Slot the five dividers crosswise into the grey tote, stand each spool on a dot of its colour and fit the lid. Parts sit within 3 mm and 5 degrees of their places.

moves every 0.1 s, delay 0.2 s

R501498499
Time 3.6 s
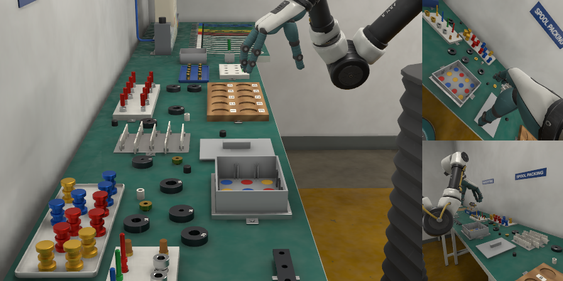C520 R529571564500600500403500476096t515488623i521606624m504606625r487607622l472604602e579582614

hold
Ri501500500r500489501l500498501
R501499499i502500500m501500500r500458494l502476507
Ri502500500m502500500r502437467l506446496
Rm502500500r503449447l507439468
Rr502476456l505461455
Rr501496479l501489465
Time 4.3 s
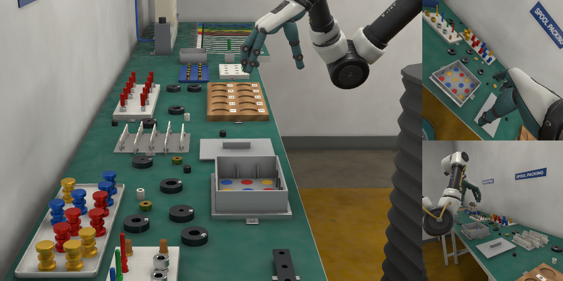C520 R529571564500600500403500476096t515488623i523605624m505606625r488563614l474577609e579582614

Rl500501483
Rr500500498
R501499498r500501496l501500497
R501499497499500500500
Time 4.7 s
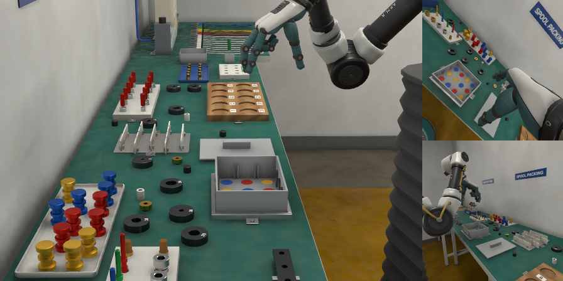C520 R529571564500600500403500476096t515488623i523606624m506606625r490539570l478539563e579582614

R501499494497500499500r500500498
R501499491494500499500r500500499
R501500488492500498500
R502500485489500497500
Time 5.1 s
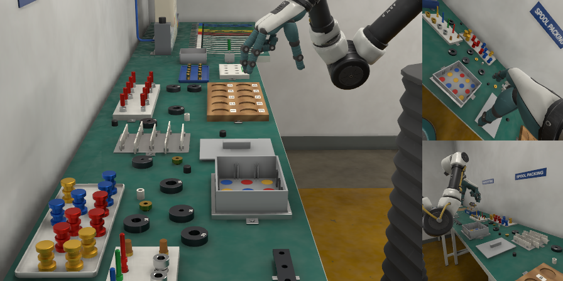C520 R529571563500600498403500476096t515488623i523606624m506606625r490540567l479539560e580582614

R503500481487501496500
R503499478484501494500
R504498475481502493500
R505496474478502491500
